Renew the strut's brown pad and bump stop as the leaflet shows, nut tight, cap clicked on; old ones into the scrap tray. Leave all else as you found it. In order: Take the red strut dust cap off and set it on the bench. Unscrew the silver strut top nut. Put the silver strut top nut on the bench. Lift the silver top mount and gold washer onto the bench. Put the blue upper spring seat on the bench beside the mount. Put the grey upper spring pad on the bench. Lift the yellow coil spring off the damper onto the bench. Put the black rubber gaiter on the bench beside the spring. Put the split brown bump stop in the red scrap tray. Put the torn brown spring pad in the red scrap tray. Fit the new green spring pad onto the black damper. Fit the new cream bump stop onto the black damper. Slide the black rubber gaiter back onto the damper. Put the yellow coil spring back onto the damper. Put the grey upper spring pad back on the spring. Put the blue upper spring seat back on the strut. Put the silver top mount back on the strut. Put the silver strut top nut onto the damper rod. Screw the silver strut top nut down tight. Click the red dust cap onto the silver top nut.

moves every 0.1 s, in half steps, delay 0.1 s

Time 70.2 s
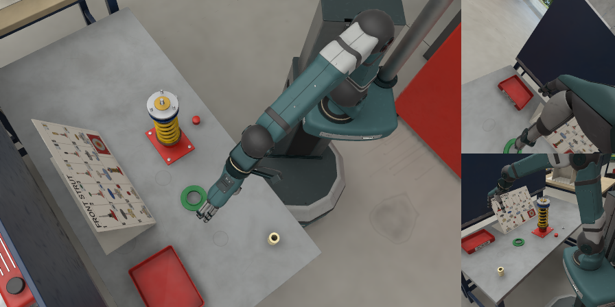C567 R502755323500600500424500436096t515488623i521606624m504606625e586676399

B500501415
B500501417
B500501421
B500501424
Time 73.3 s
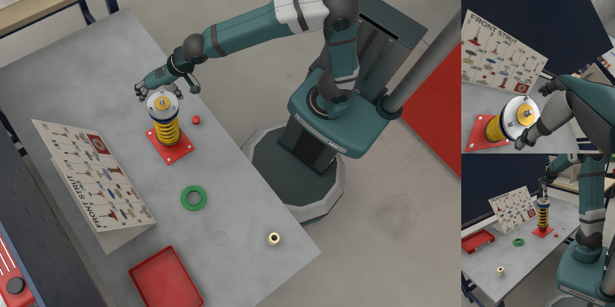C567 R460764404500600500400500494096t515488623i521606624m504606625e570677415

R500538500
R500536500
R500532500500500500500
R500524500
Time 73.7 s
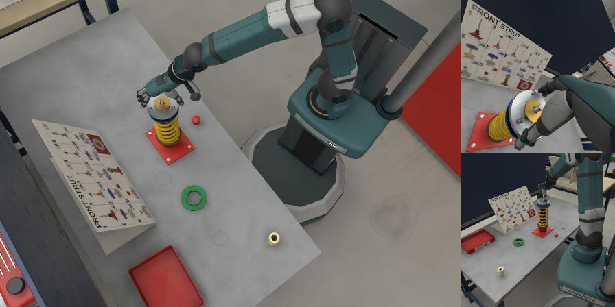C567 R460772404500600500400500494096t515488623i521606624m504606625e566678415

R500514500
hold
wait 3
Rt500506501i500497501m500496500
Rt500510501i500495501m500494500
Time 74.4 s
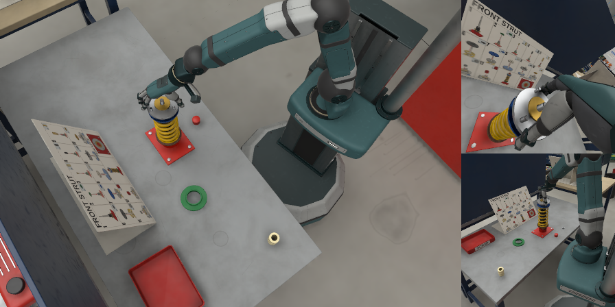C567 R460775404500600500400500494096t515488623i521606624m504606625e565678414

Rt500505501m500494500
Ri500499500m500494500
Rt500507501i500496501m500498500
Rt500520503i500489503m500496501
Rt501531502i500482503m500492501
Rt501537501i499478503m500489501
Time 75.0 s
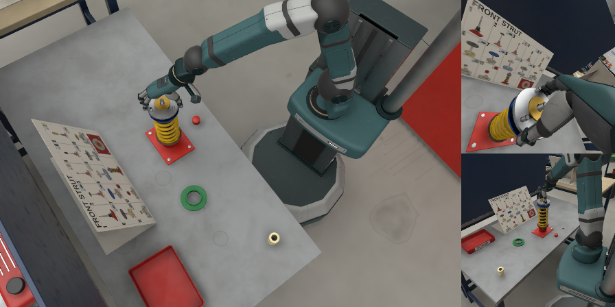C567 R460775404500600500400500494093t516493624i521602625m504600625e565678414

hold
hold
R500492500
R498484500
R498476500
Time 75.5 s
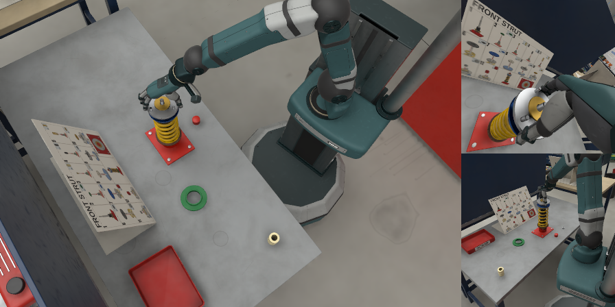C567 R460774404500600500400500494091t516494624i521601625m504600626e565678414

R500470500
R498468500
R498470500
R500468500
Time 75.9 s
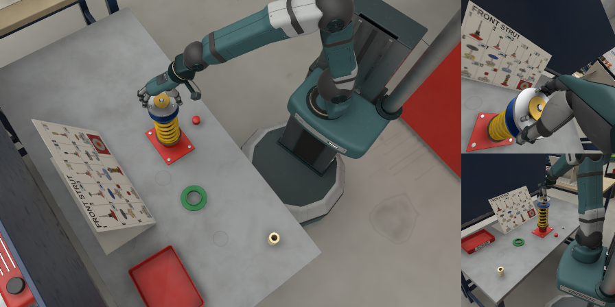C567 R460769404500600500400500494091t516494624i521601625m504600626e567678415

R500468500
R500468500
R500468500
R500462500
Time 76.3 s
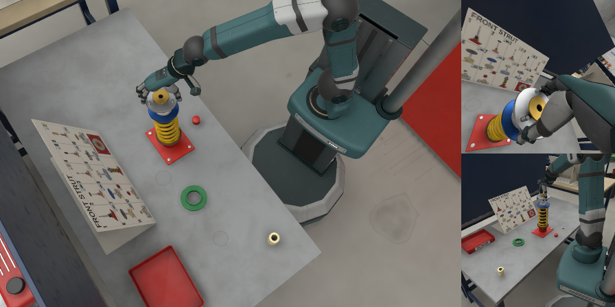C567 R460764404500600500400500494091t516494624i521601625m504600626e570677415

R502454498500498500500
R507444493
R515440485500496500500
R524456477500494500500
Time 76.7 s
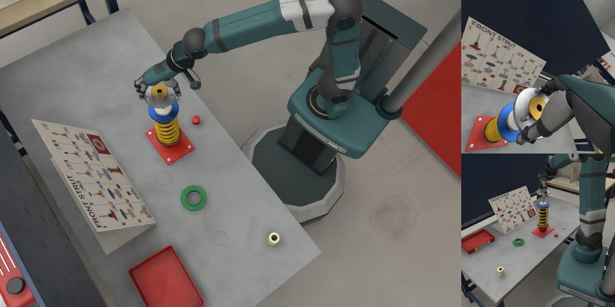C567 R460755403500600500400500493091t516494624i521601625m504600626e573676415

R531482470500492500500
R540516462500490500500
R548540452500488500500
R556562442500486500500
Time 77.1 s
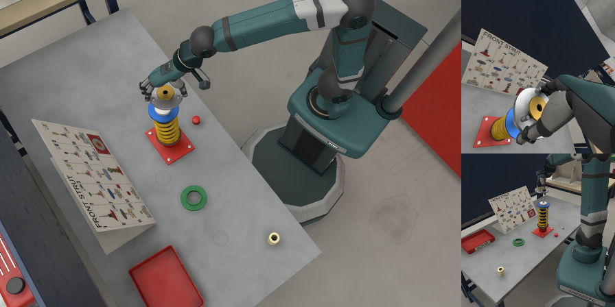C567 R466751398500600500401500488091t516494624i521601625m504600626e579675415

R560574440500484498500t500535500m502489500
R561580437500484498500
R561580437500484500500
R563580437500482500500
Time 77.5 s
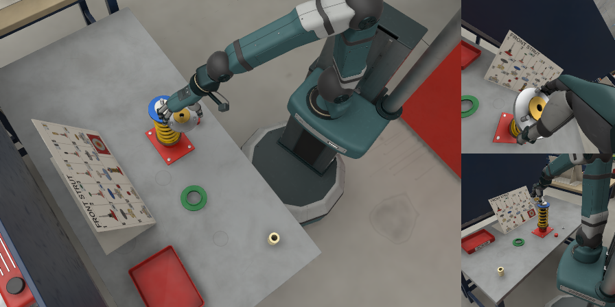C567 R478766386500600500403500477091t515495624i522601625m504600626e583674414

R563580437500482500500
R561580435500480500500
R561582435500480500500
R563582435500480498500
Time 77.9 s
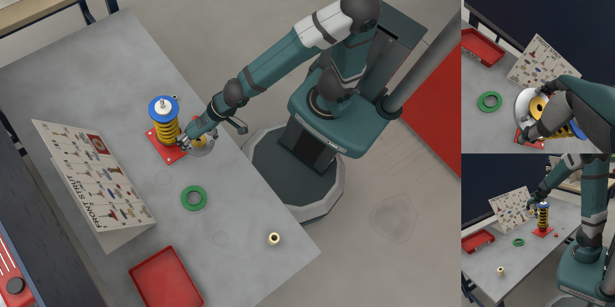C567 R490783374500600501407500464091t515495624i522602625m505600626e581675411

R563580435498480498500t502534500i498478503
R563580435498478500500
R563580435498478500500
R563582435500478498500
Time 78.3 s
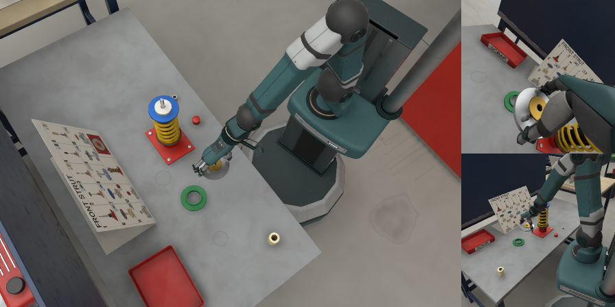C567 R503800362500600500413500451091t515495624i522602625m505600626e573677405

R563582435500478498500
R563582435500476500500
R561580437498478500500
R555576447498482500500
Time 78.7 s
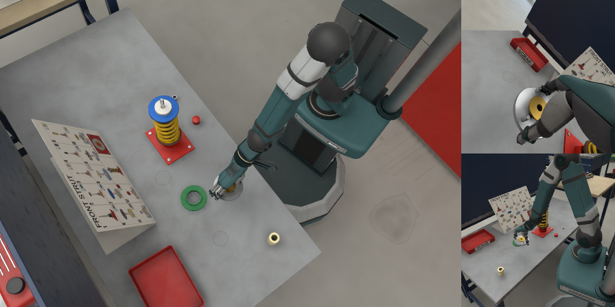C567 R515817349500600501422500438091t515495624i522602625m505600626e563683392

R543572457500486498500
R525566473500490500500
R511560486
R505546495
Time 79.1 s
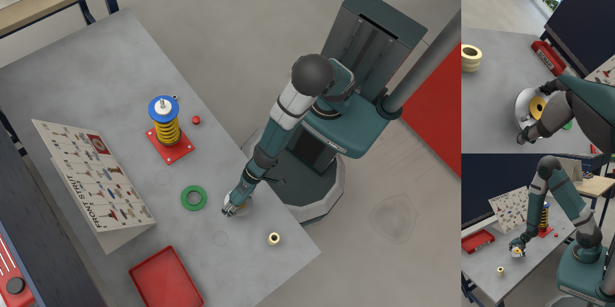C567 R523832341500600501429500429091t515495624i522602625m505600626e555693378

R504530497t503534501i497478503
R502514500
hold
hold
